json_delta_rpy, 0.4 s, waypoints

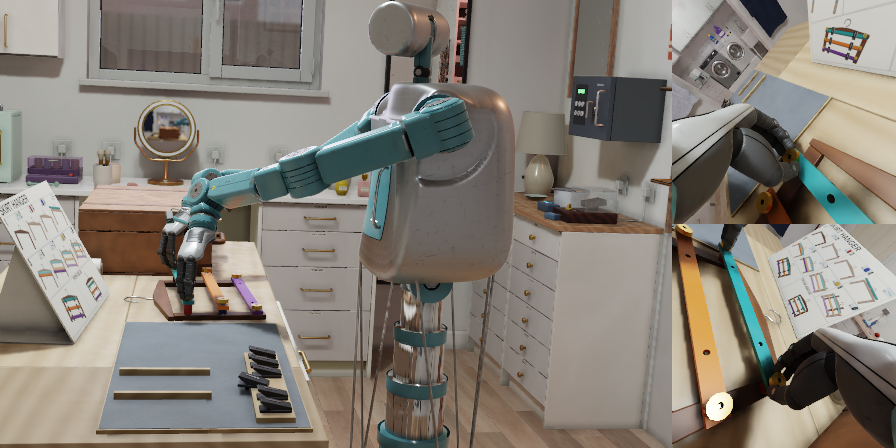R 567 -245 59, 0 0 -100, 75 66 0, 16, tips 16 31 124, 24 62 125, 6 63 125. L 541 73 61, 0 0 -100, -21 -98 0, 18, tips 15 -31 123, 23 -64 125, 6 -64 124. Base. Camera 559 2048 530, -16 -97 -15, -99 16 5

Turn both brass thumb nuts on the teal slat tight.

{"right": {"rotation": {"roll": -0.1, "pitch": 0.1, "yaw": -33.8}, "grip": 0.01, "thumb": {"thumb_x": 0.8, "thumb_y": 17.0, "thumb_z": -5.7}, "index": {"index_x": -1.5, "index_y": -8.8, "index_z": -2.8}, "middle": {"middle_x": -0.3, "middle_y": -7.8, "middle_z": -3.5}}, "left": {"rotation": {"roll": 0.2, "pitch": -0.1, "yaw": -34.1}, "grip": 0.02, "thumb": {"thumb_x": 0.7, "thumb_y": -14.2, "thumb_z": -3.9}, "index": {"index_x": -1.0, "index_y": 7.0, "index_z": -2.0}, "middle": {"middle_x": 0.0, "middle_y": 6.2, "middle_z": -2.0}}, "base": {"forward": 0.0, "left": -0.1, "turn_left": 0.0}}
